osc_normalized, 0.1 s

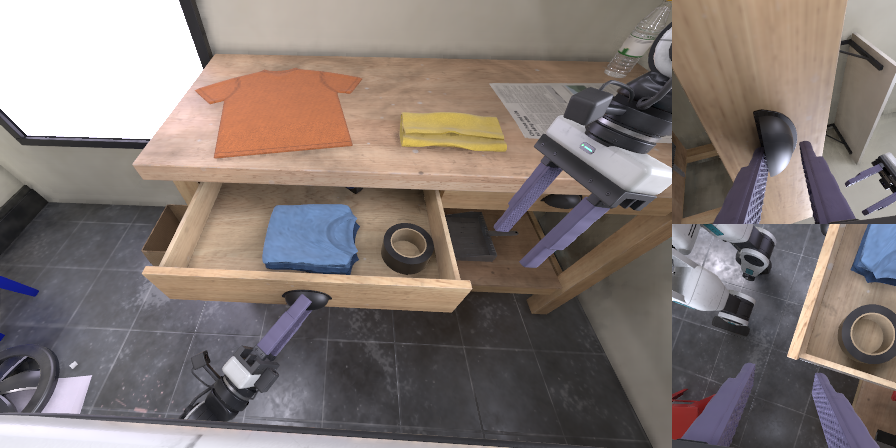R 401 -257 238, -18 22 -96, 97 17 -14, 61. L 360 77 48, 78 -59 19, -19 7 98, 34. Base. Head 3 52. Camera 145 4 588, 62 3 -79, 5 -100 0

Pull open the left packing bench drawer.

[0.000, 0.000, 0.000, 0.000, 0.000, 0.000, 0.04, -0.029, 0.001, 0.000, 0.000, 0.000, 0.000, 1.00, 0.000, 0.000, 0.000, 0.000, 0.000]
